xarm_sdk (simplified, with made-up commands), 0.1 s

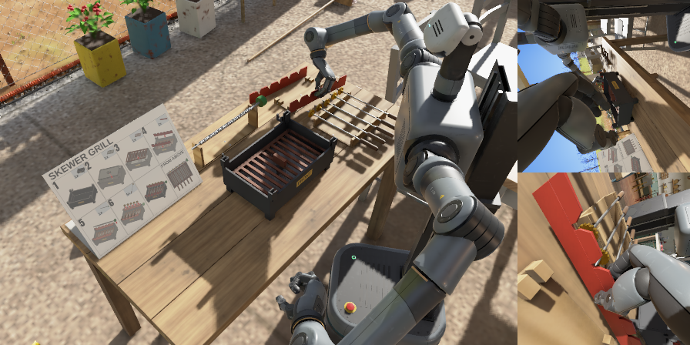R 389 -485 45, 26 42 -87, -85 52 -1, 0, tips 17 39 123, 24 54 125, 6 53 124, -13 51 121. L 360 522 261, 67 -48 -57, 56 83 -4, 34, tips 17 -22 123, 26 -72 125, 6 -72 125, -13 -40 66. Base. Camera 322 1004 1165, 14 -66 -73, -98 -20 -1
right.set_servo_cartesian([388.9, -485.3, 44.6, -179.6, 29.9, -121.2])
right.set_gripper_position(0)
right.move_thumb(16.8, 39.3, 123.3)
right.move_index(24.1, 54.2, 125.3)
right.move_middle(5.6, 53.1, 123.8)
right.move_ring(-12.9, 51.0, 120.7)
left.set_servo_cartesian([360.0, 521.7, 261.3, -176.5, 54.9, 148.7])
left.set_gripper_position(302)
left.move_thumb(16.9, -21.6, 123.4)
left.move_index(25.8, -72.3, 124.6)
left.move_middle(5.6, -72.1, 124.8)
left.move_ring(-13.1, -40.3, 66.2)
base.move(0.0, 0.0, 0.0)

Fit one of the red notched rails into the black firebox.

right.set_servo_cartesian([388.2, -482.6, 90.1, -179.5, 30.0, -121.2])
right.move_thumb(21.7, 72.0, 106.5)
right.move_index(22.0, 33.1, 115.5)
right.move_middle(5.6, 45.4, 119.9)
right.move_ring(-13.0, 46.4, 118.6)
left.set_servo_cartesian([359.0, 522.9, 261.0, -176.4, 54.9, 148.7])
left.set_gripper_position(305)
left.move_thumb(17.0, -20.8, 123.2)
left.move_index(26.2, -72.2, 124.7)
left.move_middle(5.6, -72.3, 124.0)
left.move_ring(-13.2, -40.3, 66.3)
